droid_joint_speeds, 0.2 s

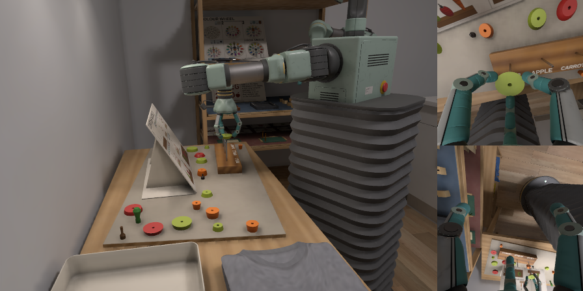R joints 110 59 -87 131 -111 122 82, 349 -261 1137, 0 0 -100, -64 77 0, 142, tips 0 -82 147, 71 41 147, -71 41 147. L joints 80 62 -87 126 -131 107 14, 386 287 968, 0 0 -100, 96 -28 0, 50, tips 0 32 147, 28 -16 146, -29 -17 146. Torso joints 425. Base. Camera -546 1075 1306, 74 -60 -30, -63 -77 -3

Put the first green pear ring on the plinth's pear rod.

[0.00, 0.00, 0.00, 0.00, 0.00, 0.00, 0.00, 0.00, 0.000, 0.000, 0.000, 0.000, 0.000, 0.000, 0.000, 0.000, 0.000, -0.09, -0.02, -0.03, -0.02, -0.05, -0.08, 0.04, 0.75, 0.000, 0.000, 0.000, 0.000, 0.000, 0.000, 0.000, 0.000, 0.000, 0.000, 0.000, 0.000, 0.00]
